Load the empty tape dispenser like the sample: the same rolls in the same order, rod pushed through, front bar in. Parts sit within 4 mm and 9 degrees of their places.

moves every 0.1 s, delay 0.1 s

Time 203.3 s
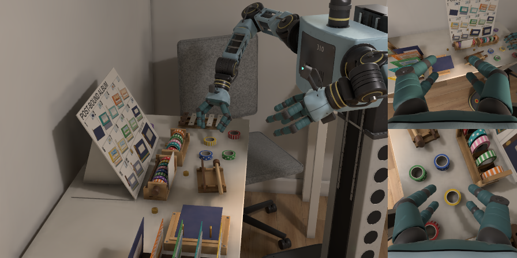C524 R517685666474580445410500543057t519464631i519536631m481536631r481464631e564611759 L553621535422553532538500593056t519536631i519464631m481464631r481536631e671588535

R496523491
R498518495
R500512497
R500507499
R501503500
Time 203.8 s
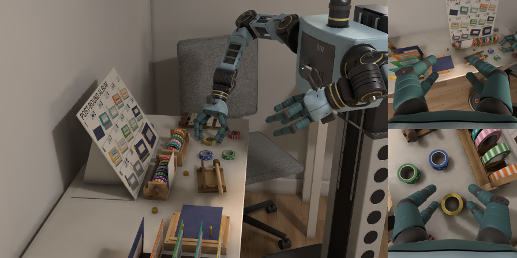C524 R516694663474580445410500543057t519464631i519536631m481536631r481464631e559617756 L553621535422553532538500593056t519536631i519464631m481464631r481536631e671588535

hold
Rt500506500i500494500m500494500r500506500
Rt500503500i500496500m500496500r500504500
Rt500510498i500484497m500484497r500516497
Rt500519495i500471492m500471492r500529492
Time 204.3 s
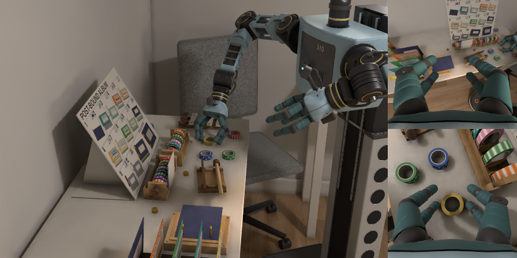C524 R516694663474580445410500543050t519467631i519533631m481534631r481466631e558618755 L553621535422553532538500593056t519536631i519464631m481464631r481536631e671588535

Rt500525492i500464486m500463486r500537486
Rt500519494i500473488
Rt500490504i500516505m500499501r500501501
Rt500485506
Rt500486505m500498501r500502501
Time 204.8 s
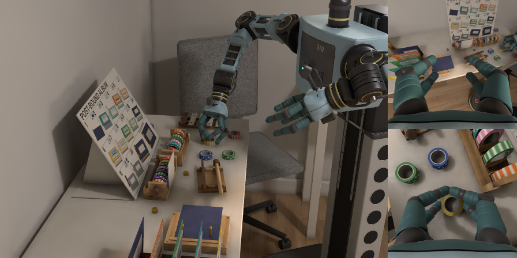C524 R516694663474580446410500543000t519488626i519504623m481527630r481472630e558618755 L553621535422553532538500593056t519536631i519464631m481464631r481536631e671588535

hold
Ri500504501m500496500r500504500
Rm500495500r500505500
hold
Rm500494500r500506500
R500501500
R500499500t500505500i500496500m500497499r500502499
R500496500m500498499
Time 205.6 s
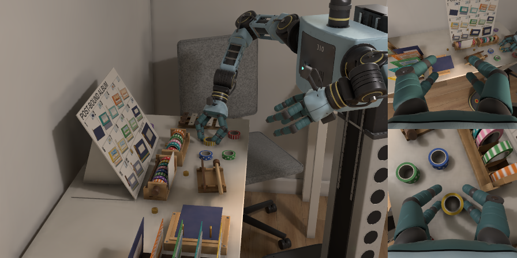C524 R516694663474580446410500543036t519474631i519526631m481529632r481472632e558617756 L553621535422553532538500593056t519536631i519464631m481464631r481536631e671588535

R500488501i500496500
R500476502501499500500t500504500i500496500r500502499
R495464503502498500500t500504499i500493499m500489498r500510498
R488455504503495500500t500512496i500482494m500477493r500523494
R476452506505492500500t500518492i500472487m500466486r500534487
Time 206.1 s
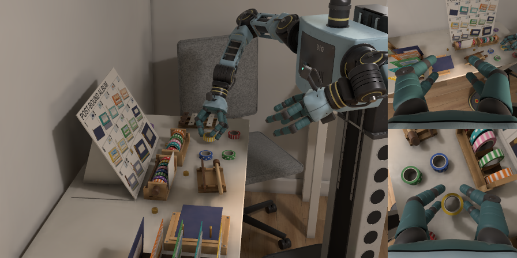C524 R515689663474580446409499543023t519481631i519520631m481528632r481471631e560615756 L553621535422553532538500593056t519536631i519464631m481464631r481536631e671588535

R462456508506488499500t500517491i500474485m500463483r500537483
R450467509507485498500t500509495i500485491m500466486r500534486
R442480509507482497500t500497501i500501500m500479493r500522493e467512480
R443495508506483496500t500485505i500518506m500494499r500507499e463515475
R451508507505485497500t500481505i500524507m500499500r500501500
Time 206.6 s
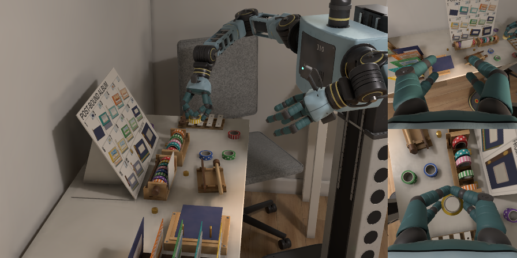C524 R501674666484585450404498528000t519491626i519503624m481527631r481473631e555615754 L553621535421553532538500593056t519536631i519464631m481464631r481536631e671588535

R464515506504489498500t500485504r500502500
R479516504
R490513503502497500500i500505501m500496499r500504499
Rt500501500i500501500
Rt500501500m500495499r500505499
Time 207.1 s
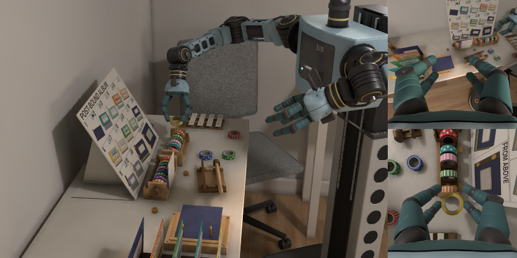C524 R486678668494588453401501513037t519473631i519526631m481529632r481471632e545619746 L553621535422553532538500593056t519536631i519464631m481464631r481536631e671588535

hold
Rm500494499r500506499
hold
Rr500507499
Rm500493499
Rr500508499
R501502500m500492499
R501506501r500508498
R501511502r500509498
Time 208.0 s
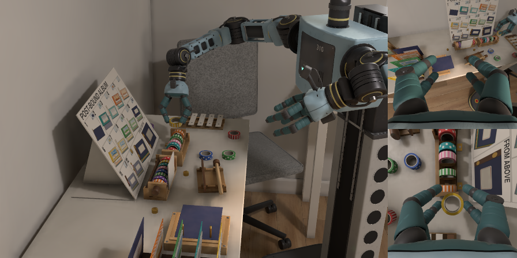C524 R486679669494588453401500513035t519474631i519526631m481528631r481472632e545620746 L553621535422553532538500593056t519536631i519464631m481464631r481536631e671588535

R501514502m500491498
R501515501
R501515498m500490498r500509498
R500513495m500490498
R500510492m500489498r500510498
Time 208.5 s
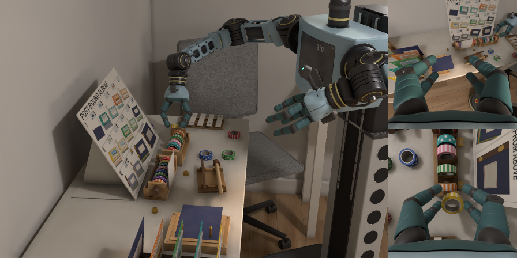C524 R486684669494588453401500513035t519474631i519526631m481528631r481472631e545621746 L553621535422553532538500593056t519536631i519464631m481464631r481536631e671588535

R500507493
R501502496m500489497
R501495501m500488497r500511497
R502486503
R501475499499500501500m500488497
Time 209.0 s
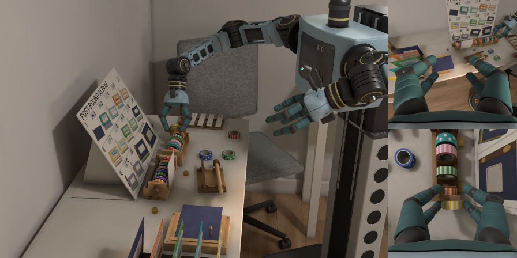C524 R486687667494588453401500513035t519474631i519526631m481528631r481472631e544622744 L553621535422553532538500593056t519536631i519464631m481464631r481536631e671588535

R501468490497500501500r500512497
R499471473493500501500m500487497
R498479456489500501500
R498488443486500501500r500513497
R498493436484500502500m500486497
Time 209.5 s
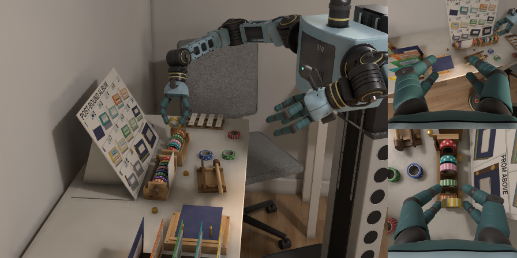C524 R486677661493585448401500513035t519474631i519526631m481528631r481472631e543621744 L553621535422553532538500593056t519536631i519464631m481464631r481536631e671588535

R498496435483500502500e482515474
R499498437484500503500r500514497
R499500450487500502500
R500501464490500502500m500485496
R501502481r500515496
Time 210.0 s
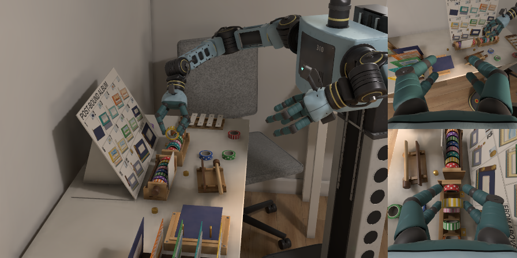C524 R484675636491573432401500513035t519474631i519526631m481528631r481472631e536627734 L553622535422553532538500593056t519536631i519464631m481464631r481536631e671588535

hold
R501500498
Rm500484496r500516496
hold
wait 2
Rm500483496r500517496
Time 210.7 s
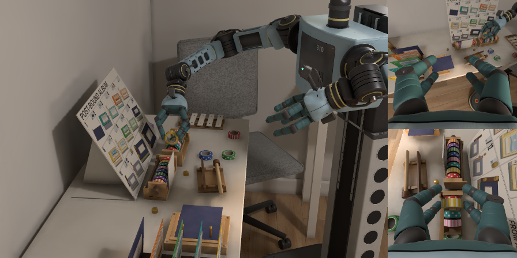C524 R484675631491569429401500513035t519474631i519526631m481527631r481472631e535629732 L553621535422553532538500593056t519536631i519464631m481464631r481536631e671588535

hold
Rm500483495
Rr500518496
Rm500482495
hold
R501501501499500500500r500519495
R500503501m500482495
R500506502498500500500
R500511502m500481495
R501516502r500520494
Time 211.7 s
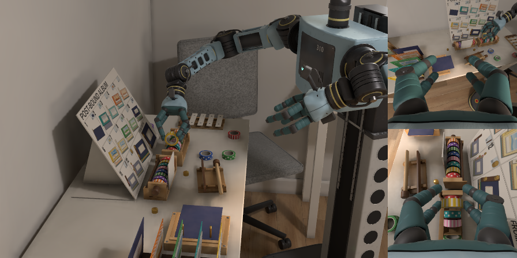C524 R484677631491569428401500513035t519474631i519526631m481527631r481472632e535629732 L553621535422553532538500593056t519536631i519464631m481464631r481536631e671588535

R501517501
R501515501
R501510500
Rm500480494r500520494
Rr500521494
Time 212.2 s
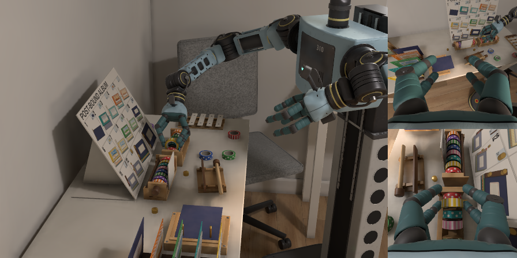C524 R484682631491568427401500513035t519474631i519526631m481527631r481473631e536632731 L553622535422553532538500593056t519536631i519464631m481464631r481536631e671588535

Rr500521493
hold
Rm500479494
Rr500521493
hold
Rr500522493
Rm500478493
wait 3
Rm500477493
Rr500523493
Rr500523492
hold
R501500501m500476492
hold
R501502502
R501504502r500524492
R501508502
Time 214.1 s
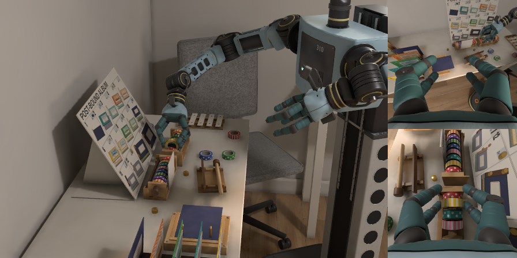C524 R484683631491568427401500513035t519474631i519526631m481527631r481473631e536632731 L553621535422553532538500593056t519536631i519464631m481464631r481536631e671588535

R501511501m500475492
R501512501
R501510500t500499500i500501500m500476492r500523492
R501507500t500488499i500512500m500487495r500512495
R501504500t500488500m500489496r500510496
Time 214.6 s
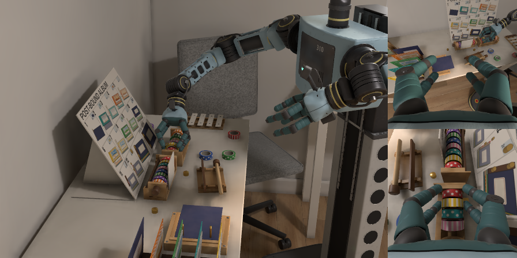C524 R484687632491568427401500513036t519474631i519526631m481527631r481473631e536634730 L553621535422553532538500593056t519536631i519464631m481464631r481536631e671588535

Rm500491496r500508496
Rm500493497r500507497
R501500501m500495498r500505498
Rm500496499r500503499
Rm500498500r500502500
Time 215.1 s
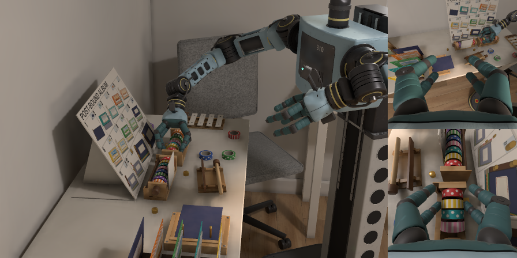C524 R484688631491568427401500513059t519462631i519537631m481528630r481472629e536634730 L553622535422553532538500593056t519536631i519464631m481464631r481536631e671588535

Rm500500501r500500501
Rm500502500r500499501
Rm500503500r500497501
Rm500505500r500496501
Rm500507501r500494501
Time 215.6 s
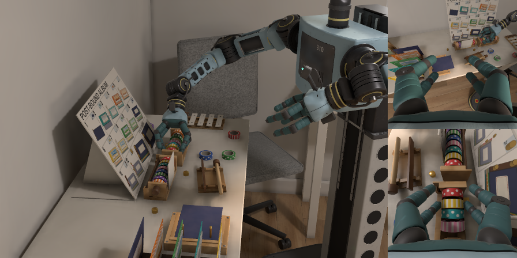C524 R484688632491568427401500513059t519462631i519538631m481530630r481470630e536634730 L553621535422553532538500593056t519536631i519464631m481464631r481536631e671588535

Rm500507501r500494500
Rr500495500
hold
hold
hold
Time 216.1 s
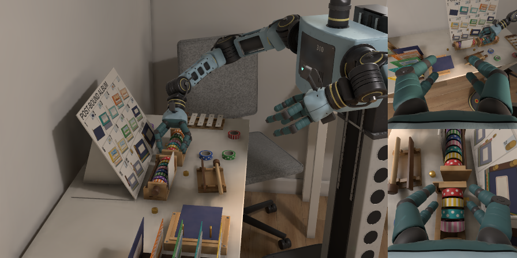C524 R484688632491568427401500513059t519462631i519538631m481538631r481462631e536634730 L553621535422553532538500593056t519536631i519464631m481464631r481536631e671588535

R501494501t500501500i500498500m500498500r500502500
R501486501t500505500i500492500m500492500r500508500
R500473503501501500500t500502500i500496500m500496500r500504500
R498462507501503500500t500500499i500501500m500501500r500499500
R494455519501506500500t500498500
R491454532501509500500m500503500
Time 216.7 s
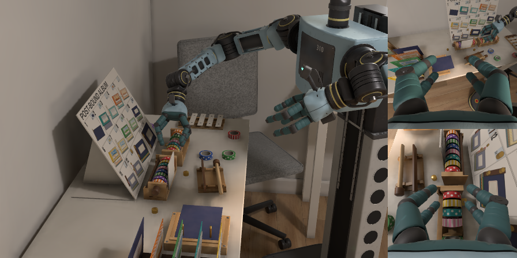C524 R484680633489569428401500515054t519464631i519534631m481534631r481466631e536631732 L553622535422553532538500593056t519536631i519464631m481464631r481536631e671588535

R488457547501513500500
R488462558502516499500
R488470566502518499500
R489477571502519499500
R487488573502520499500
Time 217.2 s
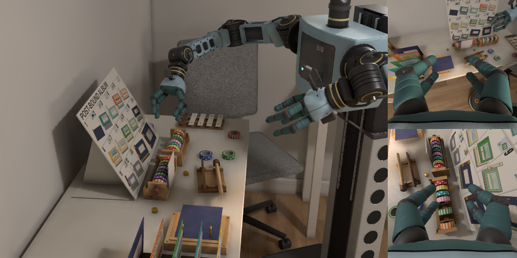C524 R479665652476570433406500533057t519463631i519536631m481536631r481464631e543622744 L553621535422553532538500593056t519536631i519464631m481464631r481536631e671588535

R485498573502520499500
R481510571503519499500
R477520567503518499500
R473530563503516499500
R471536559502515499500
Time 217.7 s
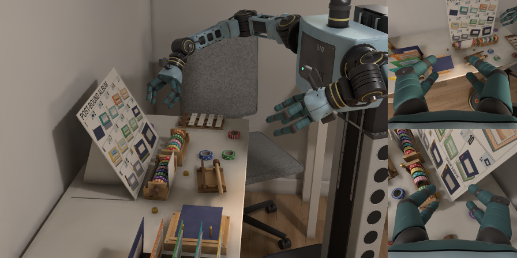C524 R472666680461573443417500556057t519463631i519536631m481536631r481464631e555614754 L553621535422553532538500593056t519536631i519464631m481464631r481536631e671588535

R474538550502513499500
R479538541502510499500
R487531528501507499500
R493523516501504500500
R497513507
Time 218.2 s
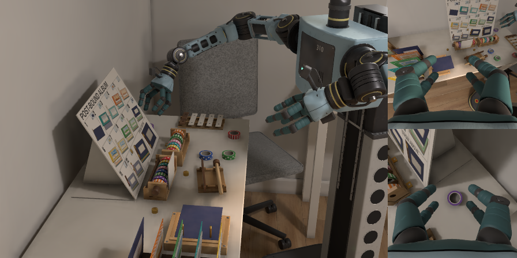C524 R462680698455574450427501568057t519463631i519536631m481536631r481464631e555617754 L553621535422553532538500593056t519536631i519464631m481464631r481536631e671588535

hold
R500502501
hold
hold
hold
R499503498
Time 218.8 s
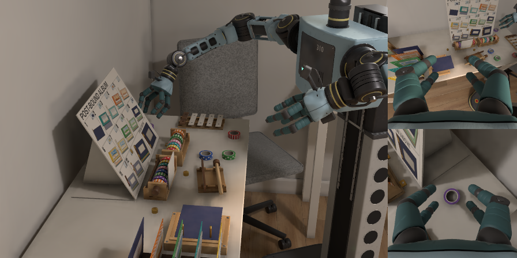C524 R462683699454574451427500569057t519463631i519536631m481536631r481464631e554618753 L553621535422553532538500593056t519536631i519464631m481464631r481536631e671588535

R497508495
R493516491e488507491
R491521488
R491523489
R493521491
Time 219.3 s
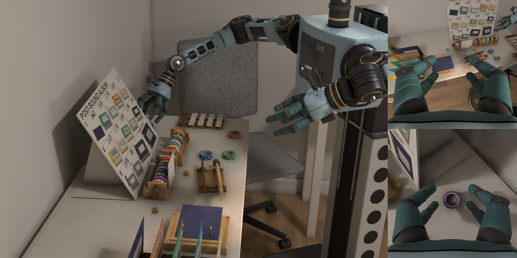C524 R459688696454574451427500569057t519463631i519536631m481536631r481464631e552620751 L553621535422553532538500593056t519536631i519464631m481464631r481536631e671588535

R496517494
R499512497
R500507499
hold
hold
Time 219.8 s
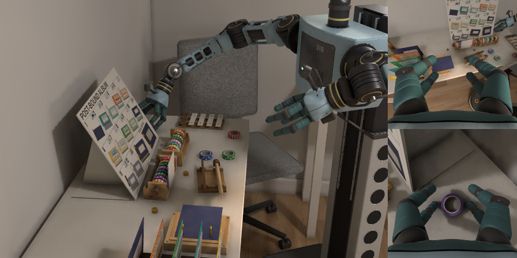C524 R458694694454574451427500569057t519463631i519536631m481536631r481464631e548623748 L553621535422553532538500593056t519536631i519464631m481464631r481536631e671588535

Rt500506500i500494500m500494500r500506500
Rt500503500i500496500m500496500r500504500
Rt500510498i500484497m500484497r500516497
Rt500505500i500495500m500495500r500505500
Rt500505500i500496500m500495500r500504500
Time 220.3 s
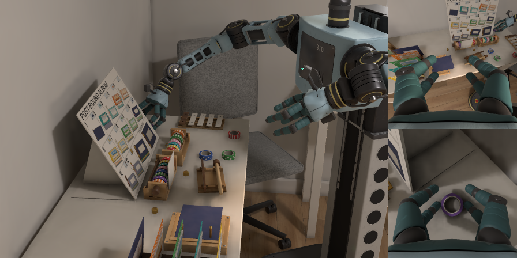C524 R458694694454574451427500569041t519470631i519528630m481529630r481471630e548623748 L553621535422553532538500593056t519536631i519464631m481464631r481536631e671588535

Rt500503500i500495500m500493499r500507499
Rt500512497i500481495m500479494r500521494
Rt500519493i500470488m500468487r500533487
Rt500514495i500478491m500472490r500529490
Rt500491503i500514505m500499501r500501501
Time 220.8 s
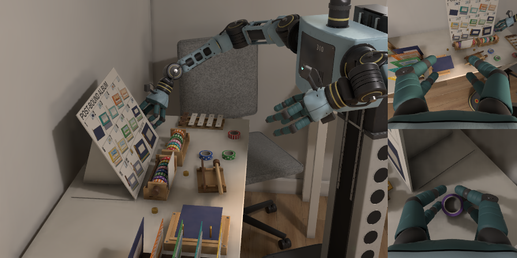C524 R458694694454574451427500569004t519486627i519507624m481527630r481473630e548623748 L553621535422553532538500593056t519536631i519464631m481464631r481536631e671588535

Rm500498501r500501501
Rr500502501
R501500500r500504500
Ri500504500m500496499
Rm500495499r500505499
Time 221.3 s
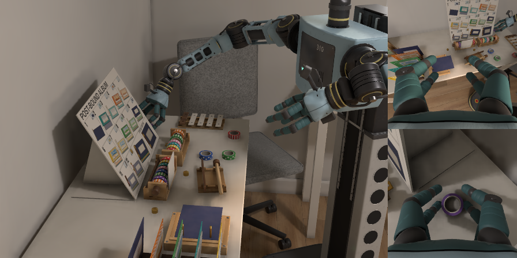C524 R458694694454574451427500569035t519474631i519525631m481529632r481471632e548623748 L553621535422553532538500593056t519536631i519464631m481464631r481536631e671588535

Rr500505499
Rm500495499r500506499
R501498500t500505500i500495500m500498499r500502499
R501494500m500499499
R504489499500499500500t500505500
R509482496501497500500t500501499m500496499r500504499
R519478491503492499500t500508497i500488496m500484496r500516496
R530476485505487498500t500515494i500476490m500472491r500528491
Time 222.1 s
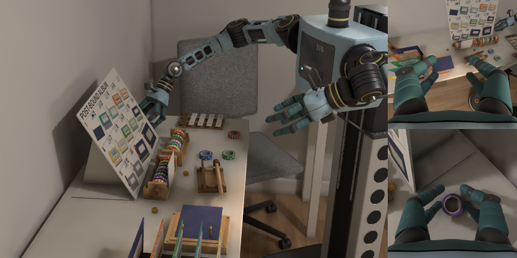C524 R458692694454574451427500568026t519479631i519521631m481529631r481472631e549622749 L553621535422553532538500593056t519536631i519464631m481464631r481536631e671588535

R539476479507482497500t500520491i500470484m500463485r500536484
R543477476508479496500t500514493i500478487r500536484
R543478473509477495500t500507497i500490494m500466485r500534485
R540479471509476495500t500501500i500498499m500474491r500526491
R535481467509475495500t500498501i500501500m500476492r500524492
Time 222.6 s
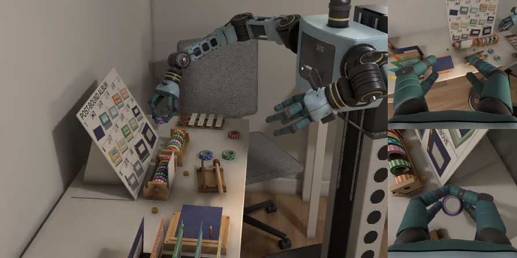C524 R472683686468580450414497550000t519492626i519502624m481527631r481473631e553617752 L553621535422553532538500593056t519536631i519464631m481464631r481536631e671588535

R530482463509475495500t500492503i500510504m500485496r500515496
R525487463508477495500t500485504i500520506m500495499r500505499
R519491466507481496500t500484504i500522506m500499500r500501500
R514498474505486497500m500498500
R508502483503491498500t500495501m500497500r500503500
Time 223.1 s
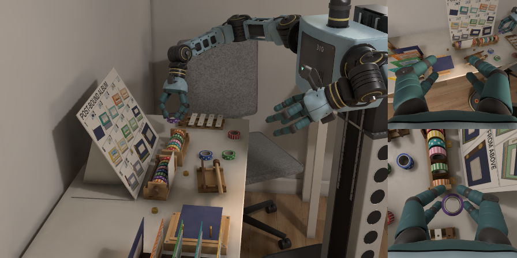C524 R484677673489588453402499521024t519478630i519518629m481528631r481472631e547618748 L553622535422553532538500593056t519536631i519464631m481464631r481536631e671588535

R505505492i500503501m500496500
Rt500501500m500495500r500504500
Rt500501500r500505499
Rm500495499
Rm500494499r500506499
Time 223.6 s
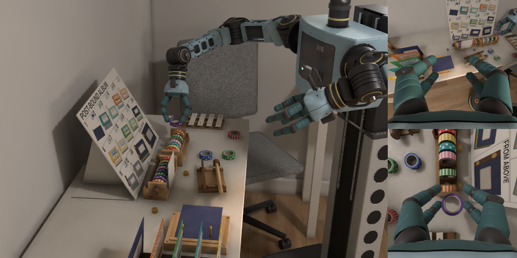C524 R486678668494589455401500513036t519474631i519526631m481528632r481471632e545620746 L553621535422553532538500593056t519536631i519464631m481464631r481536631e671588535

Rr500506499
Rm500493499r500507499
hold
R501500500
R501503501m500492498r500508498
R501506501
R501511502r500509498
R501514503m500491498
R501515502
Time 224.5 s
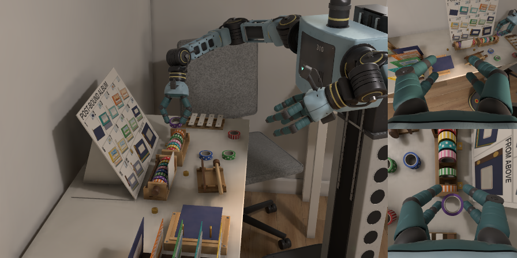C524 R486680669494589455401500513036t519474631i519526631m481528631r481472631e545620746 L553621535422553532538500593056t519536631i519464631m481464631r481536631e671588535

R501515500m500490498r500510498
R500514496
R500512493
R500508493m500489498r500511498
R500503495m500489497
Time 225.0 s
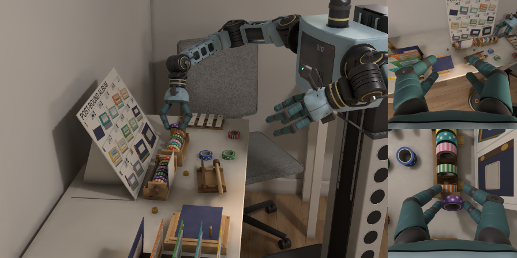C524 R486686668494589455401500513036t519474631i519526631m481528631r481472631e544622745 L553621535422553532538500593056t519536631i519464631m481464631r481536631e671588535

R501495500
R501486504r500512498
R502474503498500501500m500488497
R502467498496500501500
R503470489490500501500r500513497
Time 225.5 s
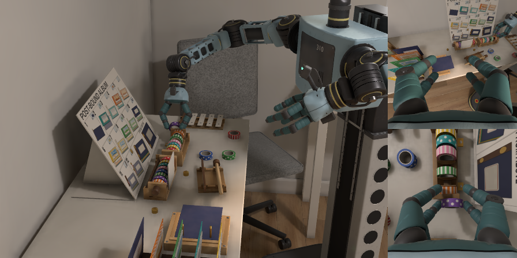C524 R486683668494589454401500513036t519474631i519526631m481528631r481472632e544622745 L553621535422553532538500593056t519536631i519464631m481464631r481536631e671588535

R503478481484500502500m500488497
R504488475479500502500m500487497r500514497
R504494474478500503500
R504498479481500503500r500514496
R503501485486500502500r500515496
